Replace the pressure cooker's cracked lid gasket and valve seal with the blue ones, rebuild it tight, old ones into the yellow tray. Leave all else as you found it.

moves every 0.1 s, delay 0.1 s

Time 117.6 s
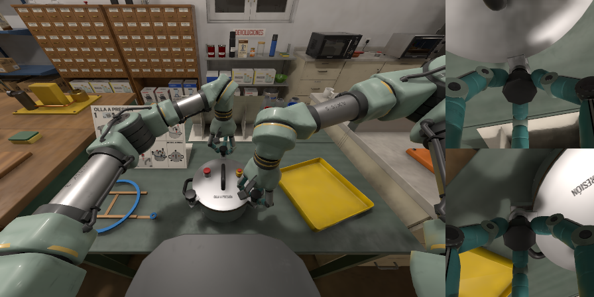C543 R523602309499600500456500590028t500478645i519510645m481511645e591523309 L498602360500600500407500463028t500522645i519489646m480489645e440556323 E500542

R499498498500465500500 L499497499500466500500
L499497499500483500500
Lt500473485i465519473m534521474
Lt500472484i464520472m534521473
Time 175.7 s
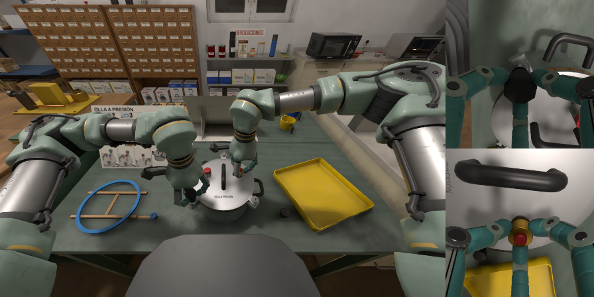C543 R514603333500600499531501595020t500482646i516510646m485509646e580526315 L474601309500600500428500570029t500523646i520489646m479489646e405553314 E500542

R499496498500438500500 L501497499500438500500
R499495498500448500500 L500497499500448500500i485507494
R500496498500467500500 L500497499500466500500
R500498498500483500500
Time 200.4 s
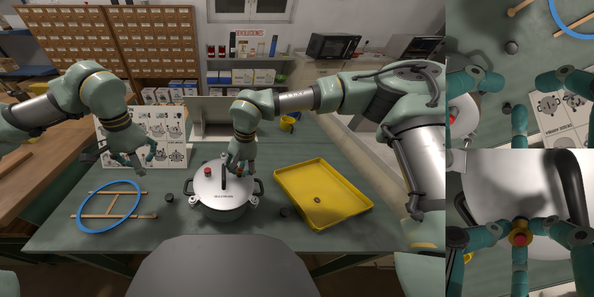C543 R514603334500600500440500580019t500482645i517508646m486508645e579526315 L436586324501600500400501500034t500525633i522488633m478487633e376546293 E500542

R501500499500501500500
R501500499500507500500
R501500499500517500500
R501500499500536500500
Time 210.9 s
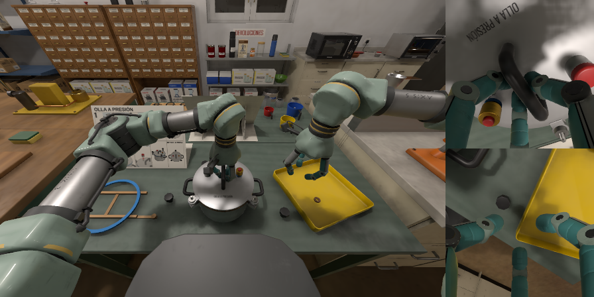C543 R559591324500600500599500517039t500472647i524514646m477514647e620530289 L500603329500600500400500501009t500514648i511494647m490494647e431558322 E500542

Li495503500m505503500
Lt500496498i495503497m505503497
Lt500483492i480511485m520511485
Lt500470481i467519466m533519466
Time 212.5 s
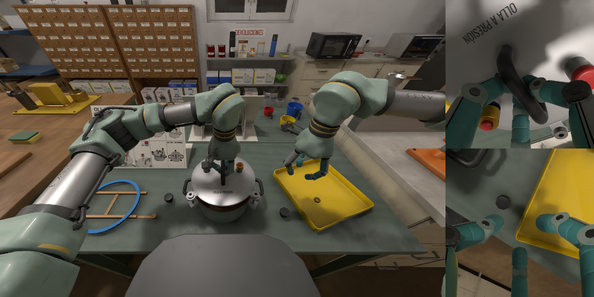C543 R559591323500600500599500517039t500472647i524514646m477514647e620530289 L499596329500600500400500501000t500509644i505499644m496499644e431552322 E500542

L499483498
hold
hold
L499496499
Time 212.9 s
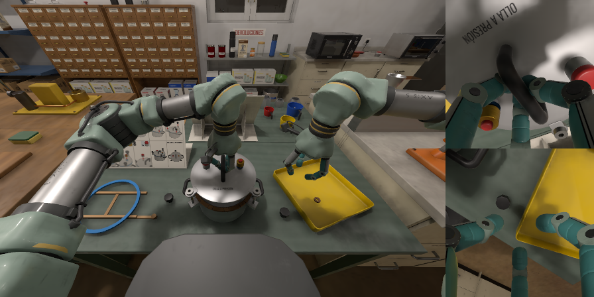C543 R559591323500600500599500517039t500472647i524514646m477514647e620530289 L499593329500600500400500501000t500509644i505499644m496499644e431550322 E500542

hold
R498498498 L498496499
R492499498 L492496498e494503499
R483500499 L484495497
R467502499 L468494495
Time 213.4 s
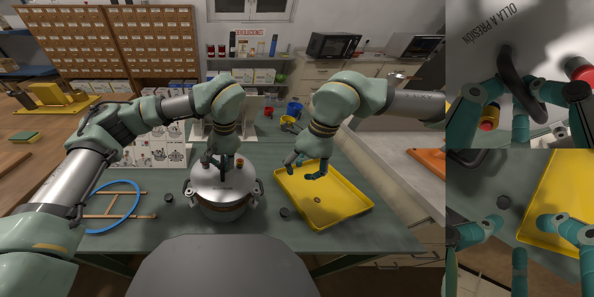C543 R557590323500600500598500517039t500472647i524514646m477514647e618530290 L497592329500600500400500501000t500509644i505499644m496499644e429549322 E500542

R452503500 L455492494
R440505499 L444492493
R433507499 L440493492
R431507499 L439493492
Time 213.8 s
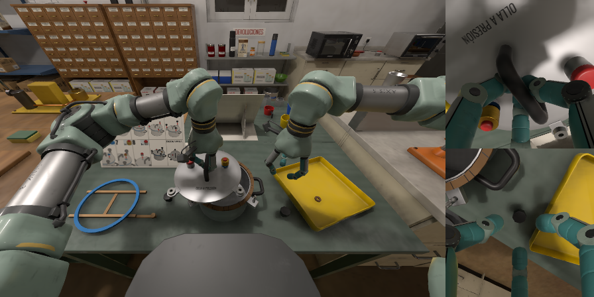C543 R540591324500600499599500517039t500472647i524514646m477514647e606529302 L482590327501600500400501501000t500509644i505499644m496499644e414549318 E500542

R431507499 L439493492
R432506499 L440493492
R432507499 L440493492
R431506499 L440493492
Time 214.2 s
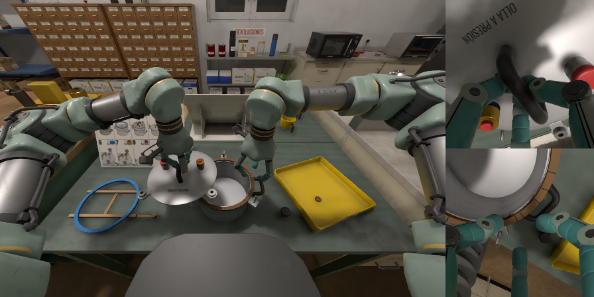C543 R520594324501600499599500517039t500472647i524514646m477514647e591530311 L464589325501600500400501501000t500509644i505499644m496499644e400548311 E500542

R431507499 L440493492
R432507499 L440494492
R433507499 L441495492
R436507499 L441495492
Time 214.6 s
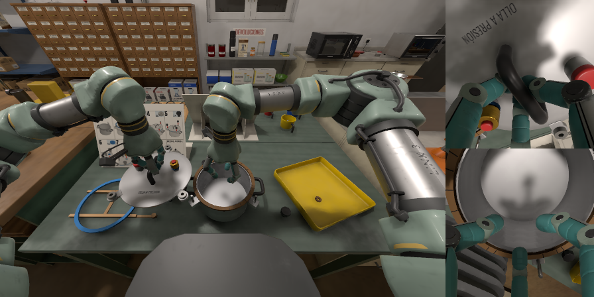C543 R497596324501600499599499517039t500472647i524514646m477514647e569531319 L444588323501600500400501501000t500509644i505499644m496499644e383547299 E500542

R441506499 L442495492
R454504499501501501500 L442496492
R468502499 L442497493
R484500499 L443499493
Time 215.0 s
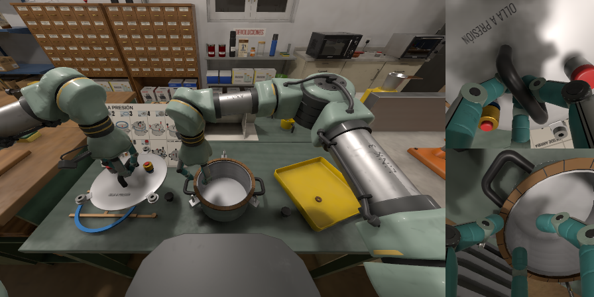C543 R477599324501600500599499516039t500472647i524514646m477514647e547533321 L421589320501600500400501501000t500509644i505499644m496499644e367547279 E500542

R494499499 L447501493
R500499499 L459504494
L472505495
L486503497
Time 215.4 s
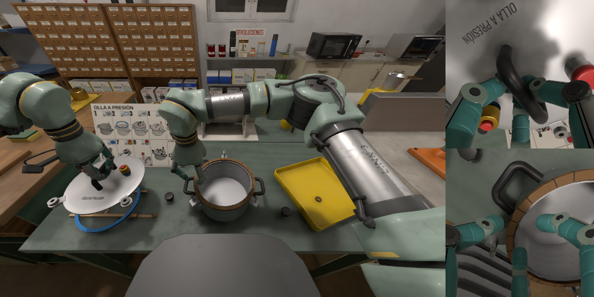C543 R475599325500600500599500516039t500472647i524514646m477514647e545533321 L407590319501600500400501501000t500509644i505499644m496499644e362547269 E500542

hold
hold
hold
hold
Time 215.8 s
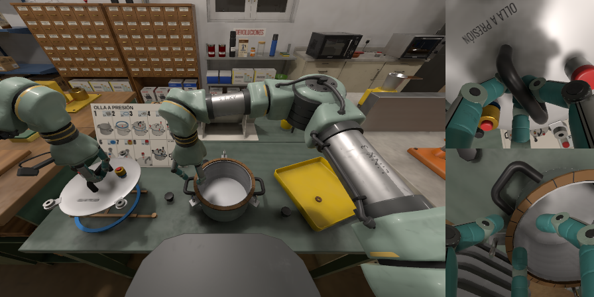C543 R475599325500600500599500516039t500472647i524514646m477514647e545534321 L404592319500600500400500501000t500509644i505499644m496499644e360548266 E500542

hold
hold
R502499498 L503495499
R503499498 L504495499
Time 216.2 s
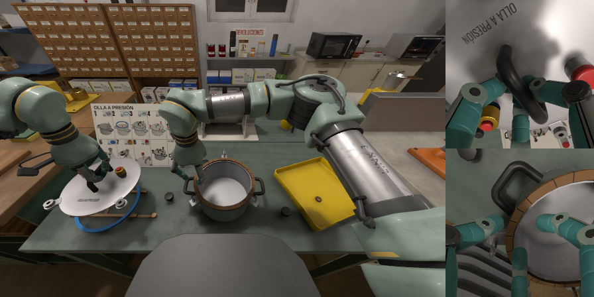C543 R475599325500600500599500516039t500472647i524514646m477514647e545534321 L404592319500600500400500501000t500509644i505499644m496499644e360548266 E500542

hold
hold
hold
hold
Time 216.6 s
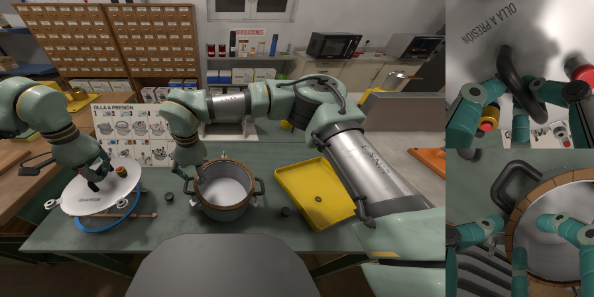C543 R475599324500600500599500516039t500472647i524514646m477514647e546534321 L405592319500600500400500501000t500509644i505499644m496499644e360548266 E500542

R501502498
R501508498
R501517498
R501523499
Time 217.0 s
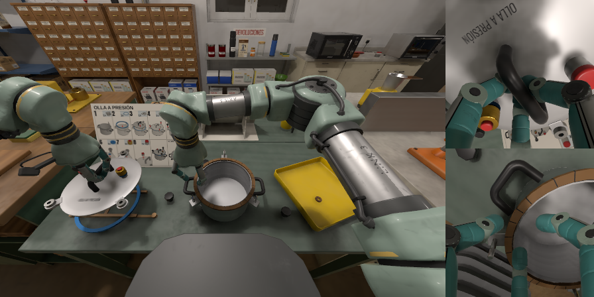C543 R475602324500600500599500516039t500472647i524514646m477514647e545535321 L405592319500600500400500501000t500509644i505499644m496499644e360548266 E500542

R502522499
R502518499
R502512498
R501509498
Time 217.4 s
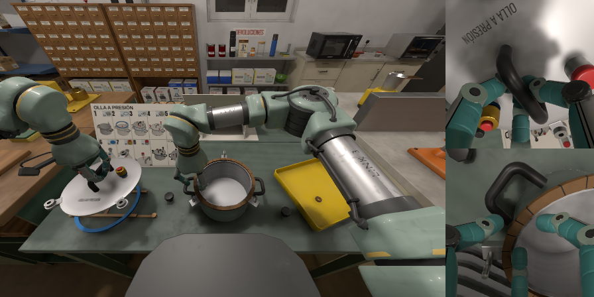C543 R475608324500600500599500516039t500472647i524514646m477514647e545539322 L405592319500600500400500501000t500509644i505499644m496499644e360548266 E500542

hold
hold
Rm499500500
hold
hold
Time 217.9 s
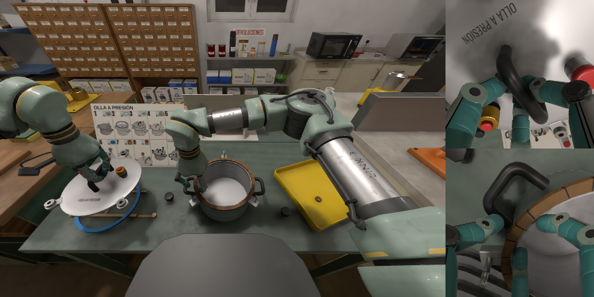C543 R475610324500600500599500516039t500472647i524514646m476514647e545541322 L404592319500600500400500501000t500509644i505499644m496499644e360548266 E500542

Rt500505500i496498500m504497500
hold
Rt500505500i496497500
Rt500505500i496497500m504497500
Rt500505500i496497500m504496500
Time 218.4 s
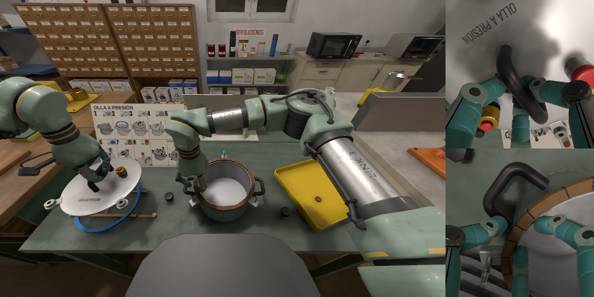C543 R475610324500600500599500516031t500477647i520513646m479513647e545541322 L404592319500600500400500501000t500509644i505499644m496499644e360548266 E500542

R501499499t500505500i496497500m504496500
Rt500505500i496497500m505496500
Rt500505500i496496500m505495499
Rt500501500i496496500m506495499
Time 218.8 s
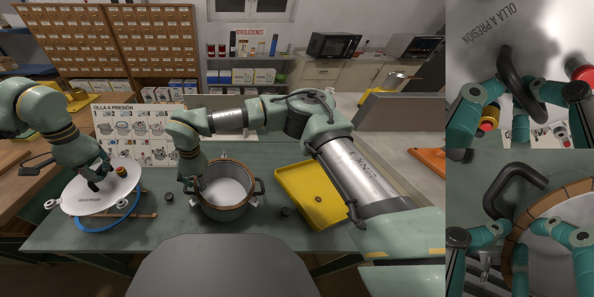C543 R475610324500600500599500516022t500483647i516511647m483512648e545541322 L404592319500600500400500501000t500509644i505499644m496499644e360548266 E500542

Ri495496500m506495499
Ri495495499m505495499
Ri494495499m505495499
Rt500505498i496495497m504495497
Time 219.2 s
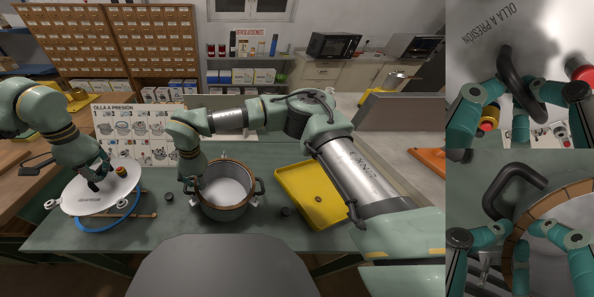C543 R475610325500600500599500516016t500483647i513510648m488510647e545541322 L404592319500600500400500501000t500509644i505499644m496499644e360548266 E500542

Ri496495497 L501495498
Rt500506498i496495497m503495497
hold
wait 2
R500498498
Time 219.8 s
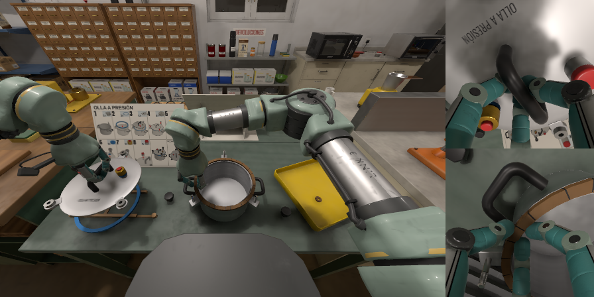C543 R475610325500600500599500516011t500485647i510509647m491508645e545541322 L404592318500600500400500501000t500509644i505499644m496499644e360548266 E500542

R500497498
R500496498
R501495498
R501494498
R501494498
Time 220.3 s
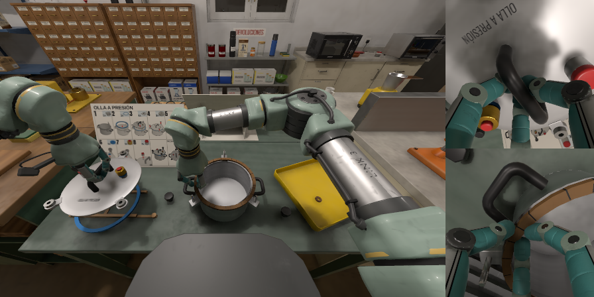C543 R475610325500600500599500516010t500486647i509509646m492508645e545540322 L404592318500600500400500501000t500509644i505499644m496499644e360548266 E500542

hold
R501496498
hold
hold
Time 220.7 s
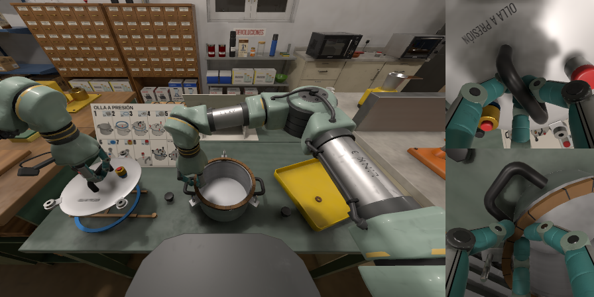C543 R475608324500600500599500516009t500485647i509508646m492508645e545540322 L404592318500600500400500501000t500509644i505499644m496499644e360548266 E500542

hold
Rt500506498i497496498m504496498
Rt500513494i489491493m511491493
Rt500520489i480487485m519486485
Rt500522487i478485483m521485483
Rt500522487
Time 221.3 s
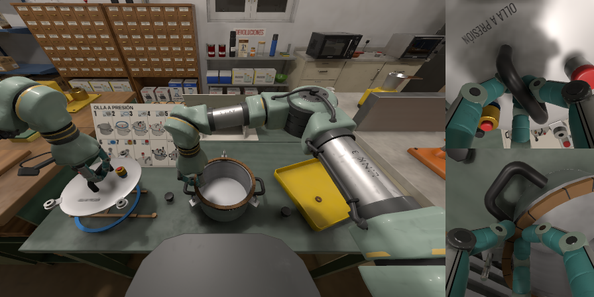C543 R475608324500600500599500516005t500486646i506507645m494507644e545539322 L405592319500600500400500501000t500509644i505499644m496499644e360548266 E500542

Ri481485485
R501497499m519485484
R501495499i482485485
R501491499
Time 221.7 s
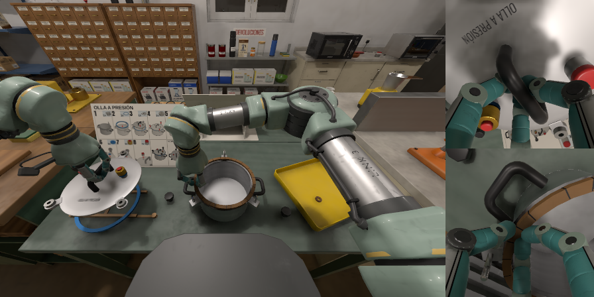C543 R475608324500600500599500516005t500487646i506507645m494507644e545539322 L405592319500600500400500501000t500509644i505499644m496499644e360548266 E500542

R501487498
R501478498
R501470498
R501468499
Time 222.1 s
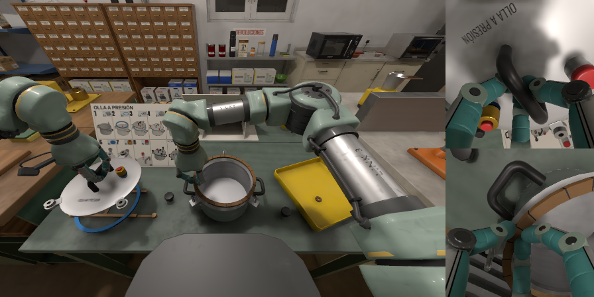C543 R475602324500600500599500516005t500487646i506507645m494507644e546535321 L405592318500600500400500501000t500509644i505499644m496499644e360548266 E500542

R502474498m519484484
R502484499
hold
hold
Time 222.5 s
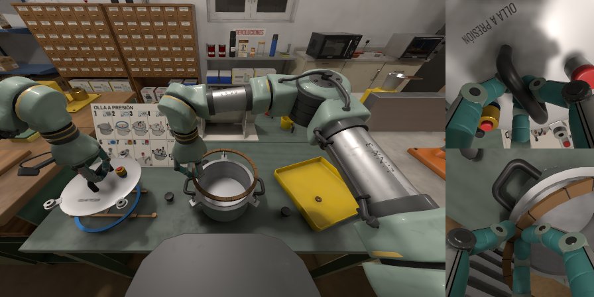C543 R475596324500600500599500516005t500487646i506507645m495507644e546531320 L404592319500600500400500501000t500509644i505499644m496499644e360548266 E500542

hold
Ri483485486m518483484
R502497498500499500500
R505493498
R510488498500497500500
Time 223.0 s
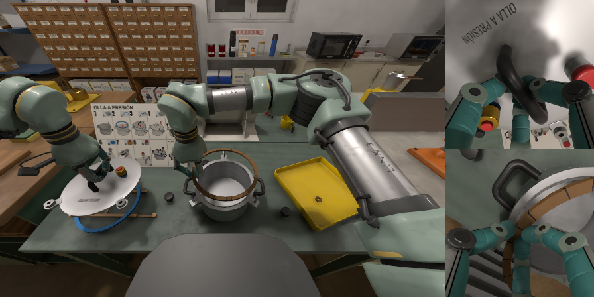C543 R475596324500600500599500517005t500487646i506507645m494506644e546531320 L405592319500600500400500501000t500509644i505499644m496499644e360548266 E500542

R524486497500495500500
R539486495500492500500
R552490494500490500500
R558495493500489500500
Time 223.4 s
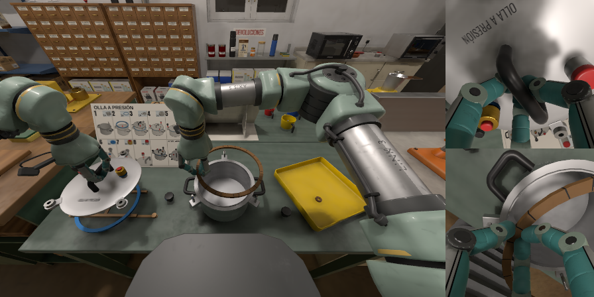C543 R483592324500600500597500523005t500487646i506507645m494506644e557527319 L405592318500600500400500501000t500509644i505499644m496499644e361548266 E500542

R560500493500488500500
R560503493500488499500
R560504493500487499500t499522487i484484487m517482485e555505489
R559505493500487499500
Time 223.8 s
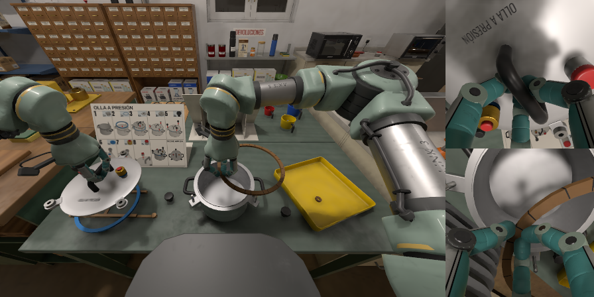C543 R503592322499600500593501536005t500487646i506507645m494506644e575527316 L404592319500600500400500501000t500509644i505499644m496499644e360548266 E500542

R559507493500486500500
R559508494500486500500
R560509494500486499500
R559509494500486499500
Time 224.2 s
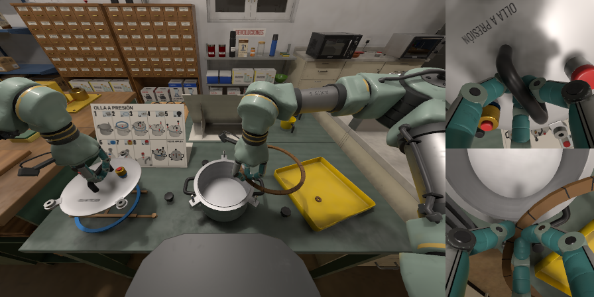C543 R522595320499600500586501551005t500486646i506507645m494506644e594529310 L404592319500600500400500501000t500509644i505499644m496499644e360548266 E500542

R559511493500486499500
R558512493500485500500
R558513493500485500500
R558513493500486500500
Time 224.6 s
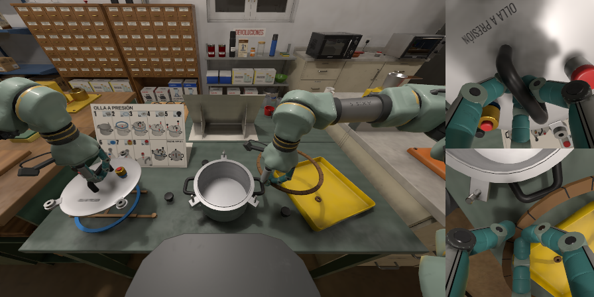C543 R539598319500600500578500563005t500486646i506507645m494506644e607531302 L404592319500600500400500501000t500509644i505499644m496499644e360548266 E500542

R558514494500486499500
R557515493500486499500
R557516494500486499500
R556517494500487500500t499523486i485484487m517481484
